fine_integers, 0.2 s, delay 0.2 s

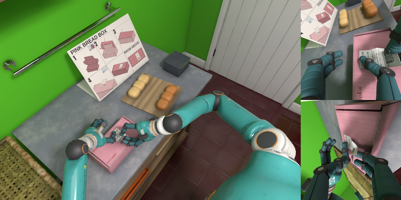R 566 -25 112, 68 43 -59, -66 3 -75, 14, tips 0 -16 145, 12 16 146, -12 15 146. L 657 -14 97, 24 -73 -64, -94 -1 -34, 41, tips 0 30 146, 12 -28 146, -12 -28 147. Base. Camera 224 245 916, 37 -48 -79, -79 -61 0
56596,-2528,11249,-17053,14294,-3500,1400,0,-1558,14507,1151,1635,14620,-1152,1470,14629,65669,-1418,9707,17001,-19483,11132,4064,0,3010,14573,1151,-2763,14627,-1152,-2765,14650,0,0,0

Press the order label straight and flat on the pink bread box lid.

55636,-2628,11350,-17094,14354,-3474,1245,0,-1482,14509,1152,1299,14527,-1152,1475,14624,65711,-1302,8586,17077,-19665,11070,4704,0,3592,14689,1151,-2752,14607,-1152,-2752,14638,5,-7,0
